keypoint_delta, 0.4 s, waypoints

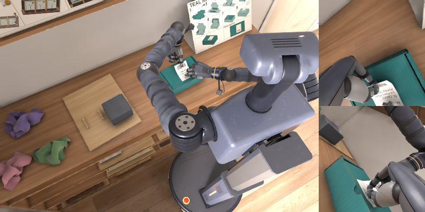R 141 1091 724, -58 75 31, -77 -63 6, 0, tips 14 45 122, 17 54 126, 7 44 68, -10 41 60, -21 40 55. L 99 1076 786, 36 74 -57, 56 -66 -50, 0, tips 16 -38 124, 18 -48 125, 6 -45 63, -10 -43 56, -22 -42 51. Base. Camera 1171, -1 90 44, 100 1 0

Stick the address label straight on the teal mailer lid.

R498508501506504500499498501t503516493i504479490m500500497r500501497l500501498 L500501501500500499500500499t502488495i501505498m500500500r500500500l501502501 B500500500
